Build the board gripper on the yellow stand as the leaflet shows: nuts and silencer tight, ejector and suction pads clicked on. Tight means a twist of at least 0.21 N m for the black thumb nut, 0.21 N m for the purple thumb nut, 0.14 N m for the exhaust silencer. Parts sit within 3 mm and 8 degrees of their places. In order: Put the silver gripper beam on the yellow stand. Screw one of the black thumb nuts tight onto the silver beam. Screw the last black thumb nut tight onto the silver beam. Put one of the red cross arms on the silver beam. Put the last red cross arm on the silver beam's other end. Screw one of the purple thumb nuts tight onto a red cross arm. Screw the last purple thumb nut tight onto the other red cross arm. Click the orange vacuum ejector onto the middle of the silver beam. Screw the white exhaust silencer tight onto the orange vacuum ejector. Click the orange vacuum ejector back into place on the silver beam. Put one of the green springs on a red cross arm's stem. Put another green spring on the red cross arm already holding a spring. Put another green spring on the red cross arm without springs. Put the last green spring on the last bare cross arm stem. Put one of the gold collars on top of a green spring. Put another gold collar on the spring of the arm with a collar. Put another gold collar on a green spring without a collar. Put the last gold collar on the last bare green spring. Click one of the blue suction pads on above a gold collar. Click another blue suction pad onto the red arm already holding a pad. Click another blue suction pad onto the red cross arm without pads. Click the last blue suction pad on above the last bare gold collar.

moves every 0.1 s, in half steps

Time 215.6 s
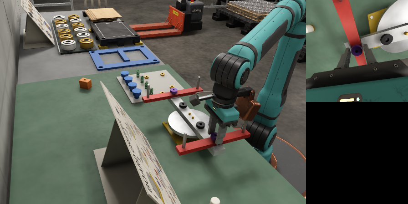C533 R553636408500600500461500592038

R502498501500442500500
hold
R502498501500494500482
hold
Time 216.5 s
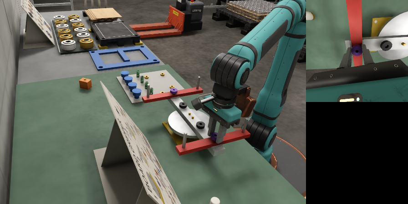C533 R553636407500600500452500588028

R501498503500624500500
R501498503500640500500
R502498502500646500500
R500498502500648500500
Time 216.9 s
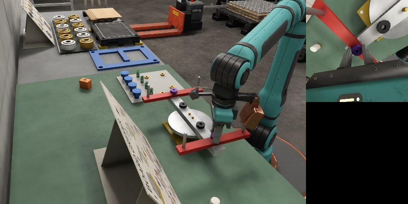C533 R553636407500600500511500599028

R500498502500648500500
R501498502500648500500
R501498502500648500500
R501498501500648500500
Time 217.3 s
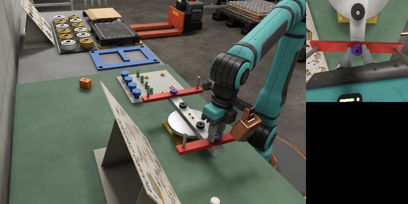C533 R553636407500600500586500550028

R502498501500648500500
R499498502499648502500
R500498502500648502500
R500498502500648500500
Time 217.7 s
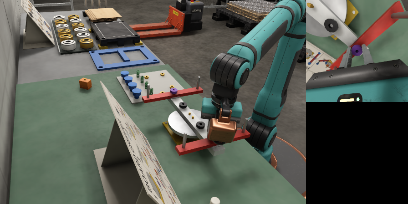C533 R553636407500600500598500481028

R501498502500648500500
R501498502500648500500
R501498502501648502500
R500498503502646501500
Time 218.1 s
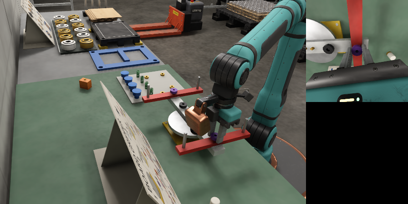C533 R553636407501600500544500410028

R499498502500646500500
R500498502500648500500
R500498502500648500500
R500498502500648500500
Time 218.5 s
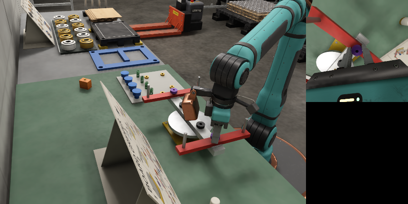C533 R553636407500600500464500407028

R501498502500648500500
R501498502500648500500
R500498503500648500500
R501498503500648500500
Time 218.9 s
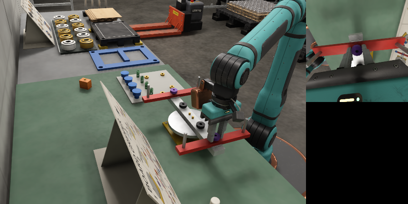C533 R553636407500600499411500454028

R501498503500648500500
R500498502500640500500
R500498502500602500500
hold
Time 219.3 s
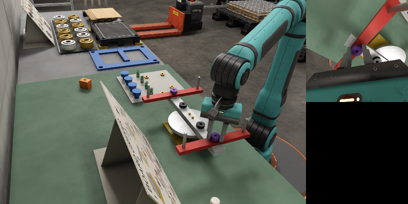C533 R553636407500600500407500538028

hold
hold
hold
hold
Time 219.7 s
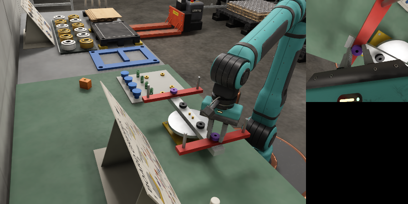C533 R553636407500600500412500547028

R501498502500500500510
hold
hold
hold
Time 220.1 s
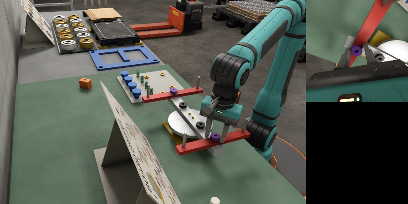C533 R553636407500600500412500547038

R501498502500476500500
R501498502500432500500
R501498502500390500500
R503498501500366500500
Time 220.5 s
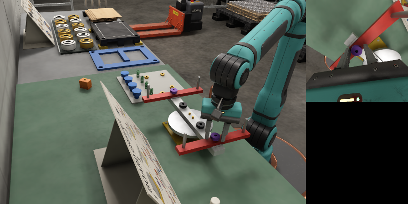C533 R553636407500600500401500510038

R502498502500356500500
R502496502500354500500
R502496502500352500500
R501496503500352500500
